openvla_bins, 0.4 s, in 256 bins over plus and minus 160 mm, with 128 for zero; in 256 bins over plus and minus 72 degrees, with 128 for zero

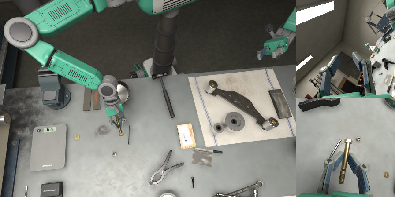R -137 127 911, 12 82 57, -95 25 -17, 13. L 453 -165 740, -68 48 -56, -65 -2 76, 35. Base. Camera 1010, 0 -34 -94

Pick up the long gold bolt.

168 116 93 121 106 113 1 106 133 118 100 124 125 78 128 128 128
